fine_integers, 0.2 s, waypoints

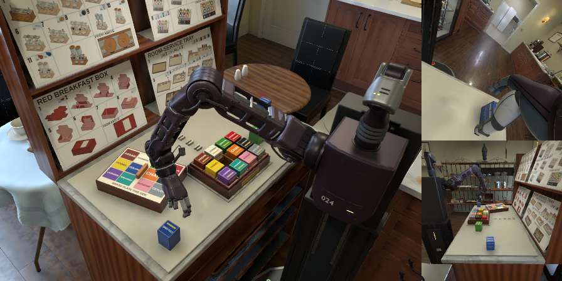R 293 -419 124, -1 1 -100, 36 93 0, 68, tips 12 -1 105, 20 80 106, 5 80 105, -8 34 55, -18 33 50. Base. Camera 836 63 994, -63 -44 -64, -59 81 3
29285,-41908,12441,-5647,-30749,-102,6818,1208,-120,10469,1990,7956,10557,522,7960,10533,-823,3375,5541,-1776,3278,4984,0,0,0

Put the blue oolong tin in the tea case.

33851,-41369,12219,-2011,-31276,-82,6848,1220,-178,10464,1989,8005,10554,518,8008,10531,-826,3400,5555,-1758,3278,4978,-3,1,-1
